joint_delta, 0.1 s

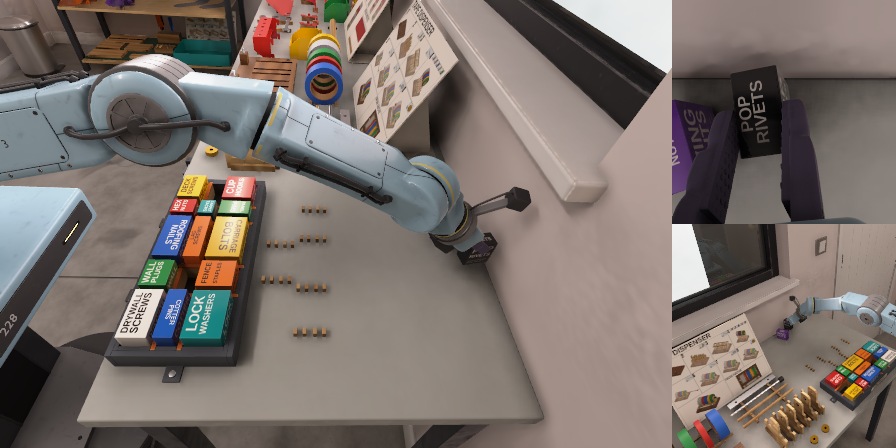R joints -8 73 -14 44 37 24 138, 904 71 77, 72 14 -68, 19 -98 0, 26. Torso joints 516. Base. Camera 631 -298 510, 5 69 -73, 100 -2 6

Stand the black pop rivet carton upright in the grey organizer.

R521422555596500498421486 B500500500
